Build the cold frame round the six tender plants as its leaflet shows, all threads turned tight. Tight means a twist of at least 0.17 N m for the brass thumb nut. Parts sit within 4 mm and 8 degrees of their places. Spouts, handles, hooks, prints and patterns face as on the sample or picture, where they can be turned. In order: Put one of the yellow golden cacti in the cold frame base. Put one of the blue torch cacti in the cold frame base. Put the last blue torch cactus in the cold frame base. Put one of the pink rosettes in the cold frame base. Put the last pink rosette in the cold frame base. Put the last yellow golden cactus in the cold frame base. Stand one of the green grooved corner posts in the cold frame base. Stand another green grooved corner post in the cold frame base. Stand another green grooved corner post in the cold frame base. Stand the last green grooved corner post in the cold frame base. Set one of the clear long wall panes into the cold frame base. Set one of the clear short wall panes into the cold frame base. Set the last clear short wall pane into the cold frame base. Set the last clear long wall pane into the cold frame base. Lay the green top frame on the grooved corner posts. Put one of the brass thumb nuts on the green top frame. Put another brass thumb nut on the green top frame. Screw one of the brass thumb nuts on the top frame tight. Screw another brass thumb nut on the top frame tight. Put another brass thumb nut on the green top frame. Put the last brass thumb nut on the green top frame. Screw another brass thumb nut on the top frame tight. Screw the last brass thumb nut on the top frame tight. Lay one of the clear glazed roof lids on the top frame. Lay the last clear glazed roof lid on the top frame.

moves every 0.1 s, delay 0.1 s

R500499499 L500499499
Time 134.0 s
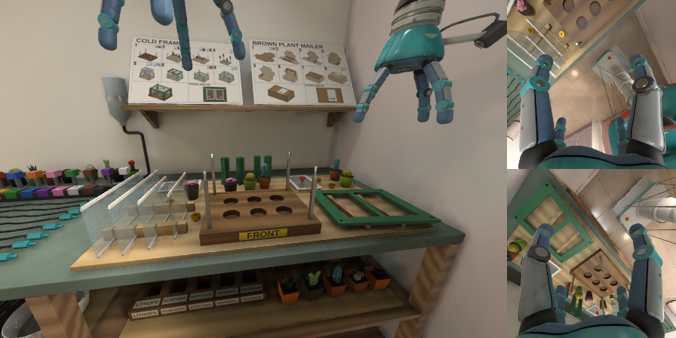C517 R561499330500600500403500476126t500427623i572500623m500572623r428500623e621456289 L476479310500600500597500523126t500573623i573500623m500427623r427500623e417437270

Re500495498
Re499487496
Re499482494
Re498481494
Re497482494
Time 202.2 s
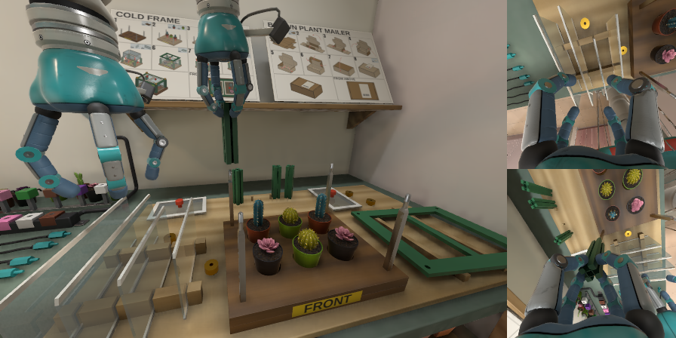C517 R487497330504598518419514443018t500484622i517500623m500516622r485500623e552427296 L457517298500600500574500567061t500538623i537500623m500463623r463500623e393453266

R500500500
hold
R500499499
hold
hold
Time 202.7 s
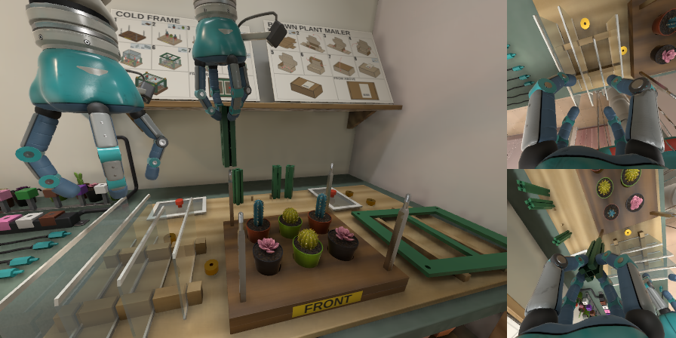C517 R487498330504598518418514444018t500484622i517500623m500516622r485500623e551427296 L457517298500600500574500567061t500538623i537500623m500463623r463500623e393453266

R500498499500501500500
R500499499500505500500
R500501500499510501500
R500502500499512501500
R501502500499510500500
R500502500499506500500
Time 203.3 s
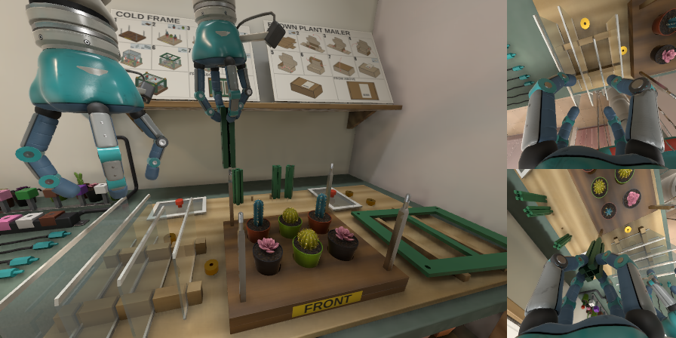C517 R487498330505599516412512454018t500484622i517500623m500516622r485500623e550428296 L457517298500600500574500567061t500538623i537500623m500463623r463500623e393453266

R500502499
R500502498
R500502499
R500503499
R500502499
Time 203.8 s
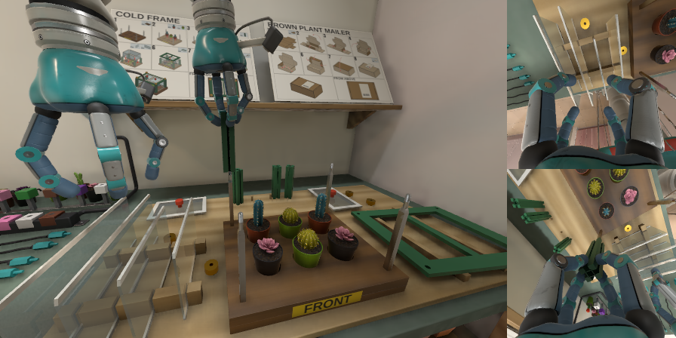C517 R487500330506599515410512459018t500484622i517500623m500516622r485500623e549429296 L457517298500600500574500567061t500538623i537500623m500463623r463500623e393453266

hold
R501499499
hold
hold
R500504499
R500510499
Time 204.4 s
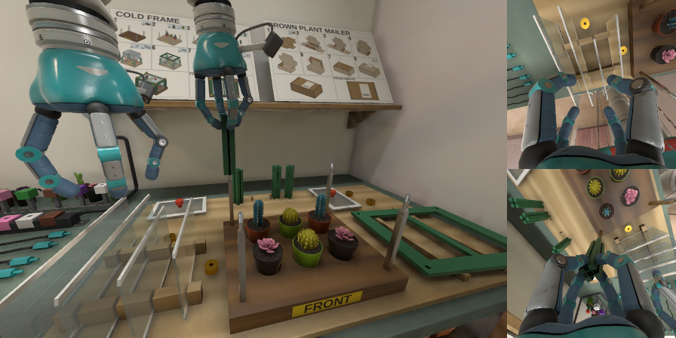C517 R487501330506599515410512458018t500484622i517500623m500516622r485500623e549429297 L457517298500600500574500567061t500538623i537500623m500463623r463500623e393453266

R500514499500500499500
R500516499
R500520499
R500524499
R500529499
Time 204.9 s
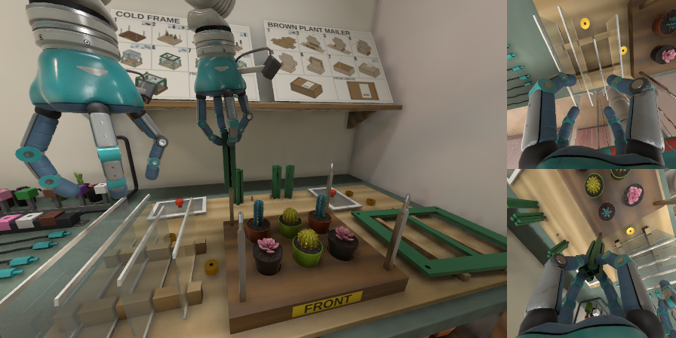C517 R487510330507599515410513458018t500484622i517500623m500516622r485500623e547433298 L457517298500600500574500567061t500538623i537500623m500463623r463500623e393453266

R500532499
R501532499
R500529499
R500523499
R500514499
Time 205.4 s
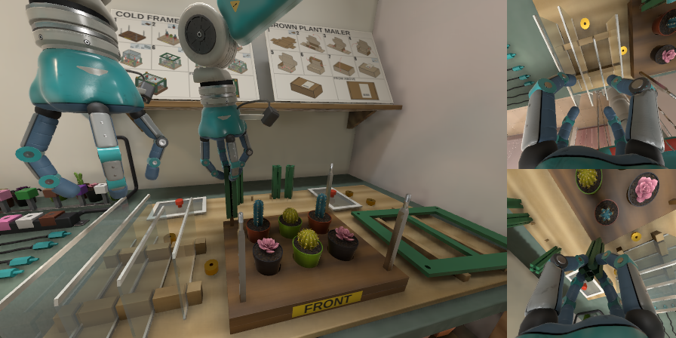C517 R487527330507599515410513458018t500484622i517500623m500516622r485500623e544441302 L457517298500600500574500567061t500538623i537500623m500463623r463500623e393453266

R500507499
R500502499
R500500499
hold
R500499499i475500484m501477486
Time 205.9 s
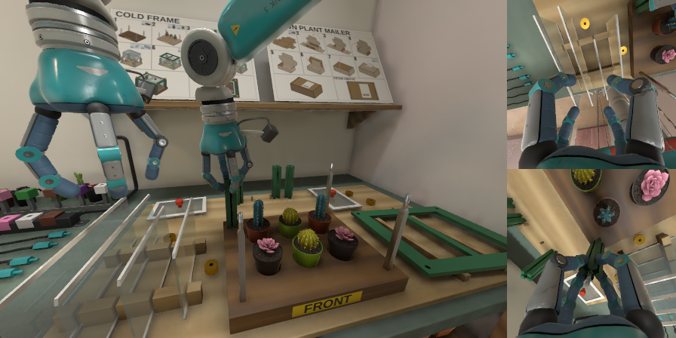C517 R487532330507599515410512458018t500484622i517500623m500516622r485500623e543443302 L457517298500600500574500567061t500538623i537500623m500463623r463500623e393453266

Rm501477486
Rm501477486
Rm501477486
Rt500512494i481500489m501482490r519500489
Rt500504498i493500497m500494497r507500497
R500498499t500499500i501500500m500501500r499500500
R500497499t500498500i502500500m500502500r498500500
R500496499t500497500i503500500m500503500r497500500
R500489499t500496500i503500500m500504500r497500500
R500481499t500492500i507500500m500507500r491500500
R500475500m500507500
R500472501
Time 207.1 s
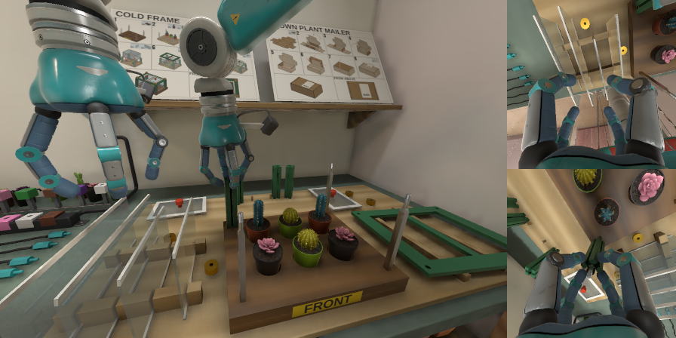C517 R487528330507599515410513458030t500478623i522500623m500522623r479500623e544441302 L457517298500600500574500567061t500538623i537500623m500463623r463500623e393453266

R499472507501497501500
R499477514501494502500
R503488526501492503500i501500500
R508499538501492503500
R509508548502491503500
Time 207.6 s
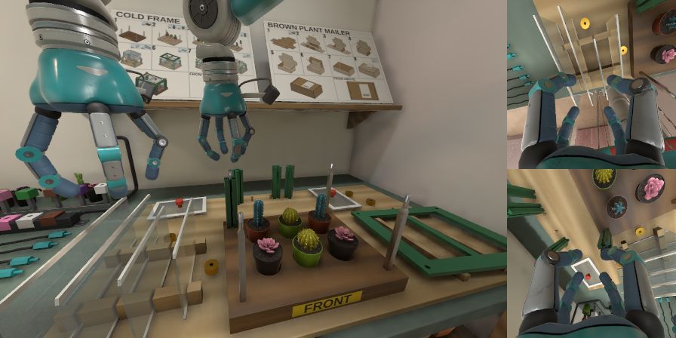C517 R487517337503599516413511452040t500474623i526500623m500527623r473500623e548438302 L457517298500600500574500567061t500538623i537500623m500463623r463500623e393453266

R506512552503489503500
R500516550504487503500
R495518544504485504500
R495519531504487504500
R497518518504490503500
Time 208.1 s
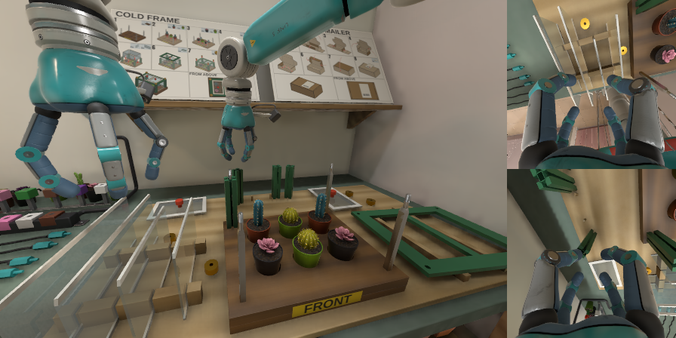C517 R487524363493598520425508434040t500473623i527500623m500527623r473500623e547456307 L457517298500600500574500567061t500538623i537500623m500463623r463500623e393453266

R498511507
R499504501501498500500
R500500499
hold
hold
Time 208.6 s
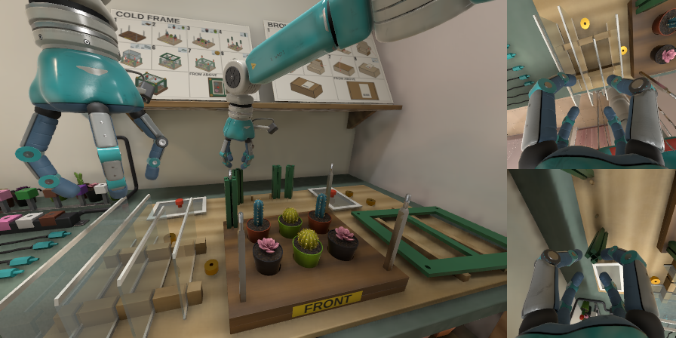C517 R486530368488597522431509428040t500473623i527500623m500527623r473500623e545462308 L457517298500600500574500567061t500538623i537500623m500463623r463500623e393453266

hold
hold
R500507500
R500516500501500501500
R500520500
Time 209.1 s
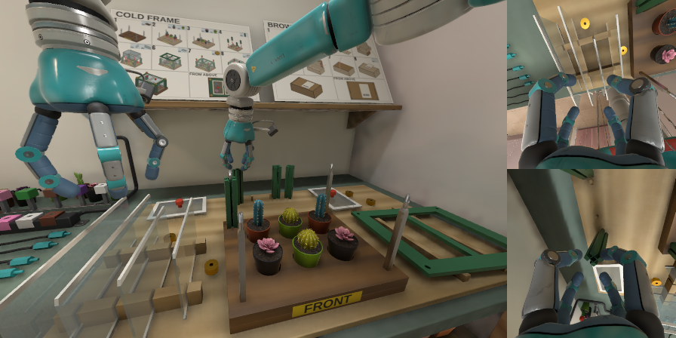C517 R486533368488597523431509428040t500473623i527500623m500527623r473500623e545463308 L457517298500600500574500567061t500538623i537500623m500463623r463500623e393453266

R501517500
R500510499
R500503499
hold
hold
Rt500503500i496500500m500497500r505500500
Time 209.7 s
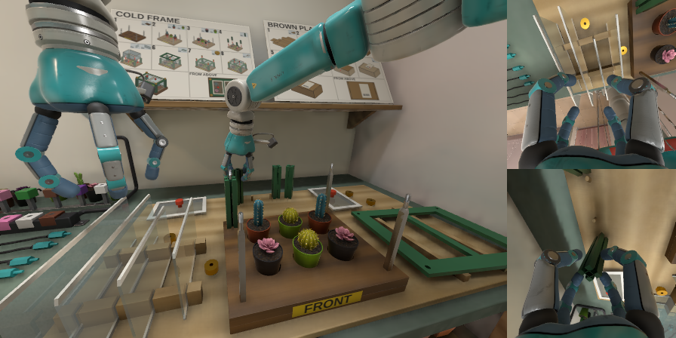C517 R486539369488596523431509428040t500473623i527500623m500527623r473500623e545467309 L457517298500600500574500567061t500538623i537500623m500463623r463500623e393453266

Rt500504500i495500500m500496500
Ri495500500r506500500
Rt500504501i495500500m500496501r506500500
Rt500504501i495500500m500496501r506500500
Rt500505500i495500500m500495500r506500500
Rt500506500i495500500m500494500r506500500
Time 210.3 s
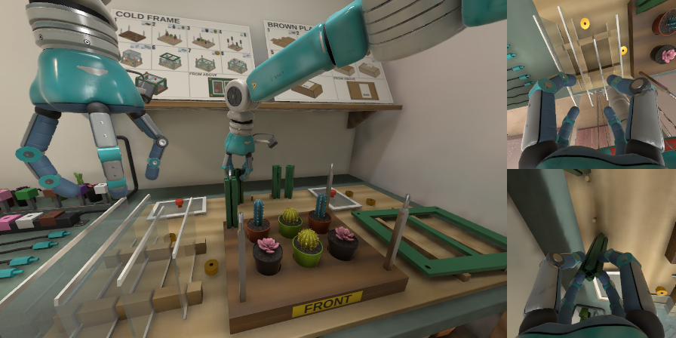C517 R486539369488596523431509428029t500479624i520500623m500522624r481500624e545467309 L457517298500600500574500567061t500538623i537500623m500463623r463500623e393453266

Rt500506500i495500500m500494500r506500500
Rt500505500i500500499m500494500r501500499
Rt500502499i497500499m500498499r504500498
Rt500509495i487500494m500488494r514500493
Rt500515491i478500488m500479488r523500487
R500497499t500519488i473500483m500474483r528500482
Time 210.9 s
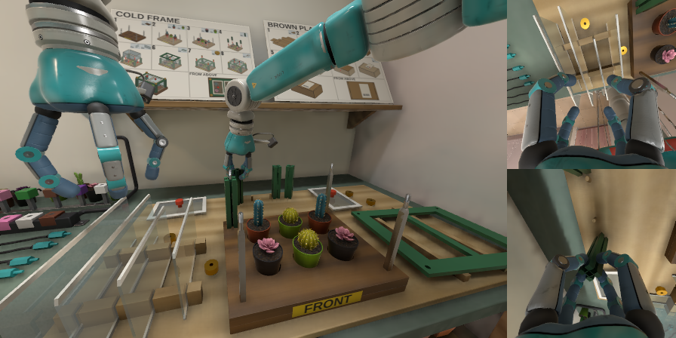C517 R486539369488596523431509428019t500484624i517500623m500516624r484500624e545467309 L457517298500600500574500567061t500538623i537500623m500463623r463500623e393453266

R500489499t500518489i474500484
R501480498500499500500i475500485m500475484
R506473494500495500500
R514469488499489499500
R527466481499486498500
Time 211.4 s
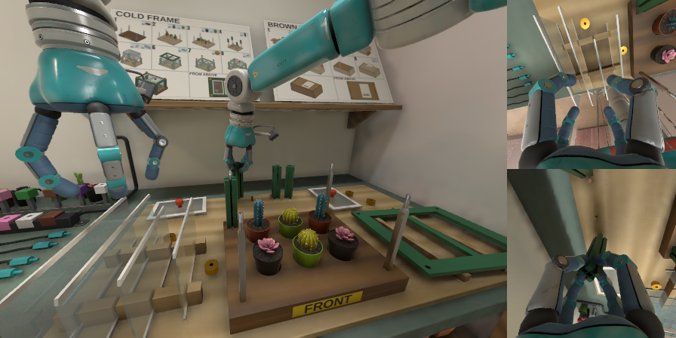C517 R487534368487597523432509427016t500485623i516500623m500515623r485500623e547462309 L457517298500600500574500567061t500538623i537500623m500463623r463500623e393453266

R537465475499485498500e549460497
R543464472499483499500
R546465472498483499500
R548466473498484499500
R549466476499484499500
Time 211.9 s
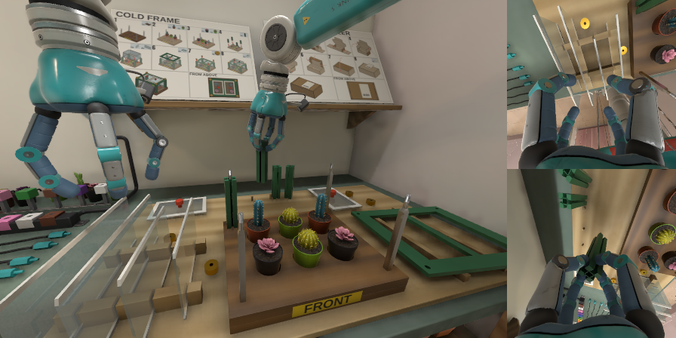C517 R507515355484597517458509410016t500485623i516500623m500515623r485500623e573444307 L457517298500600500574500567061t500538623i537500623m500463623r463500623e393453266

R550466479499481499500
R551467481499477499500
R551471484499475500500
R547477487499475501500
R533491491499478501500
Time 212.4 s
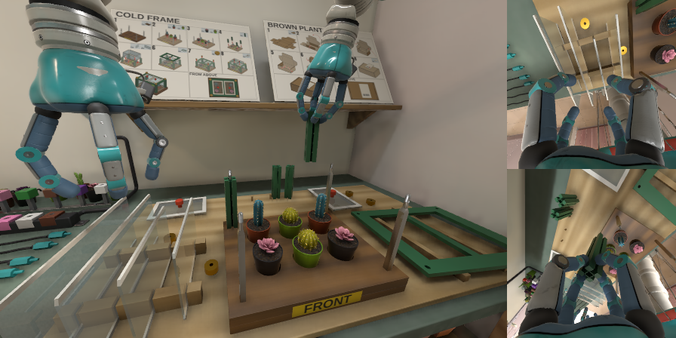C517 R534498345480598509494508400016t500485623i516500623m500515623r485500623e602438296 L457517298500600500574500567061t500538623i537500623m500463623r463500623e393453266

R518503494500483500500
R507506497500490500500
R501503499
hold
hold
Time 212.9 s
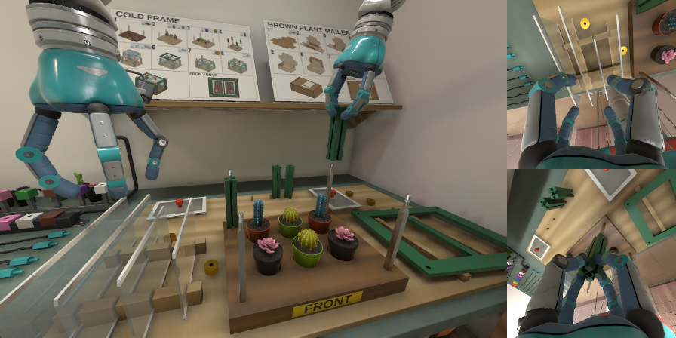C517 R543497342477597503520507402016t500485623i516500623m500515623r485500623e610441292 L457517298500600500574500567061t500538623i537500623m500463623r463500623e393453266

hold
R500500499
R500502499500499500500
R500504499
R499504499500500501500
R500503499
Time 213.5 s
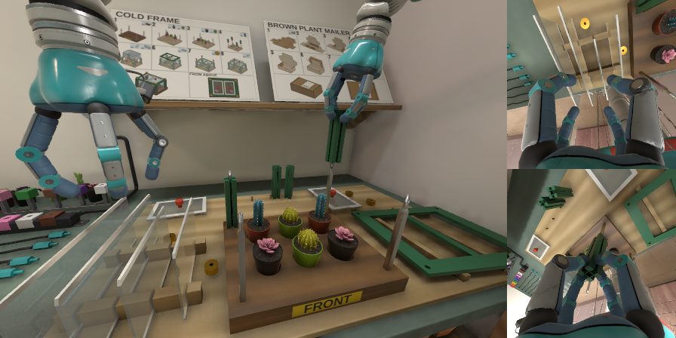C517 R543499342477597502521507402016t500485623i516500623m500515623r485500623e610442293 L457517298500600500574500567061t500538623i537500623m500463623r463500623e393453266

R500502499
R500502499
R500503499e498498500
R501503499
R500501498
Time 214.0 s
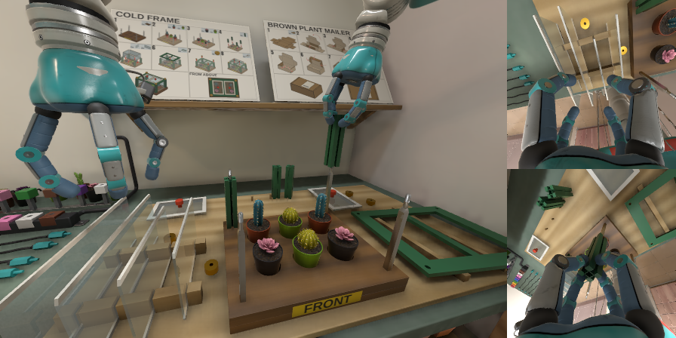C517 R543501342476597502520507402016t500485623i516500623m500515623r485500623e610442293 L457517298500600500574500567061t500538623i537500623m500463623r463500623e393453266

Ri476499486m499475484
hold
hold
R501504499i476499486m499475484
R501510499i476499486m499475484
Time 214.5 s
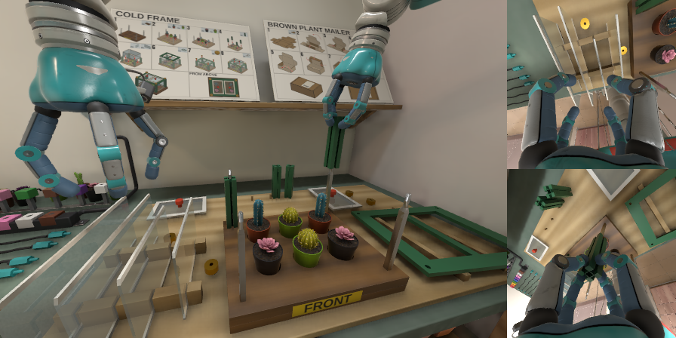C517 R543502342476597502520507402016t500485623i516500623m500515623r485500623e610442293 L457517298500600500574500567061t500538623i537500623m500463623r463500623e393453266

R501514500i476499486m499475484r527499483
R500516500i476499486m499475484r527499483
R500520499i476499486m499475484r527499483
R500524499i476499486m499475484r527499483
R500529499i476499486m499475484r527499483
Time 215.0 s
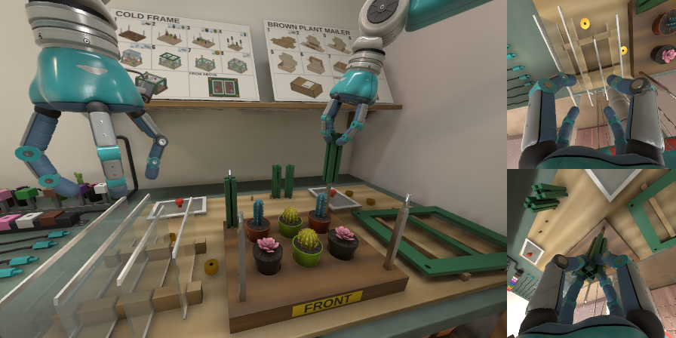C517 R543512342476597502520507402016t500485623i516500623m500515623r485500623e610445294 L457517298500600500574500567061t500538623i537500623m500463623r463500623e393453266

R500532499i476499486m498475484r527499483
R500531499i476499486m498475484r527499483
R500529499i476499486m498475484r527499483
R500522499i476499486m498475484r527499483
R500514499i476499486m498475484r527499483
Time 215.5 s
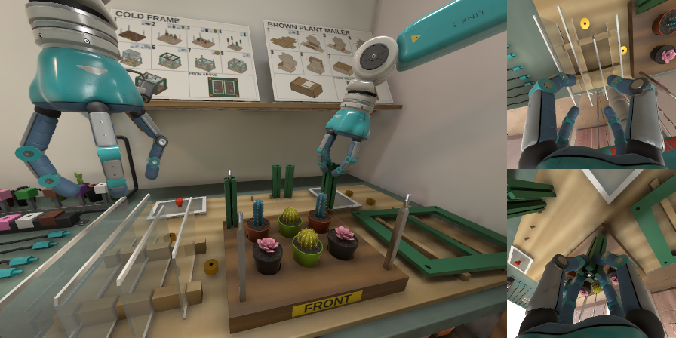C517 R543529342476597502520507402016t500485623i516500623m500515623r485500623e609451297 L457517298500600500574500567061t500538623i537500623m500463623r463500623e393453266

R500507499i476499486m498475484r527499483
R500503499i476499486m498475484r527499483
Ri476499486m498475484r527499483
R500500499i476499486m498475484r527499483
Ri476499486m498475484r527499483
Ri476499486m498475484r527499483
Ri476499486m498475484r527499482
Ri476499486m498475484r527499482
Rt500514493i481499491m498481489r521499488
Rt500505498i493500497m499493497r508500497
R500499499t500499500i501500500m500501500r499500500
R500498499t500498500i502500500m500502500r498500500
R500497499t500497500i503500500m500503500r497500500
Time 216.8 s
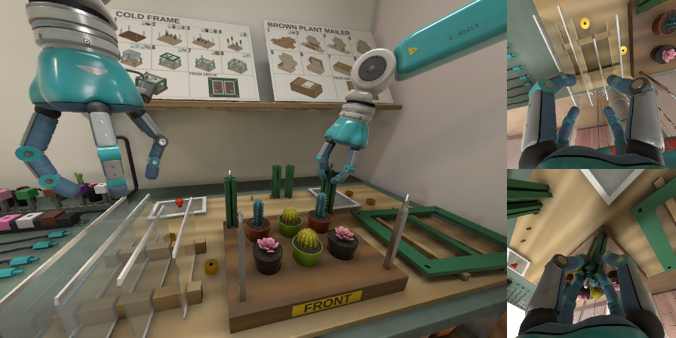C517 R543532342476597503520508402020t500484623i518500623m500517623r484500624e609453298 L457517298500600500574500567061t500538623i537500623m500463623r463500623e393453266

R500490499t500496500i504500500m500504500r496500500e498493499
R500481499t500490500i510500500m500509500r489500500
R500473499t500492500i507500500r491500500
R499470499500502500500r494500499
R498474501499510499500
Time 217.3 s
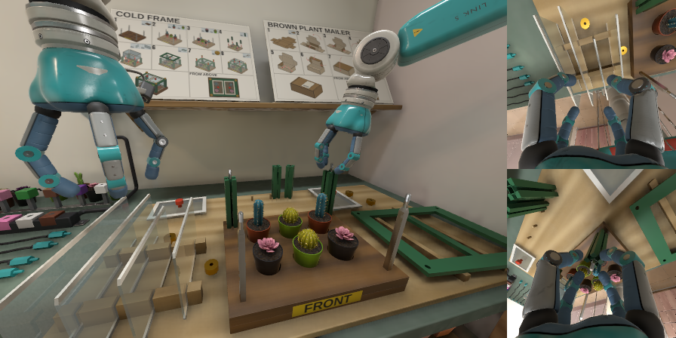C517 R543523342476597502520507402038t500474623i526500623m500525623r474500624e609450297 L457517298500600500574500567061t500538623i537500623m500463623r463500623e393453266

R495482504499518498500
R487495517500527498500
R480506532500534499500
R476515543500536500500
R476517548501534501500
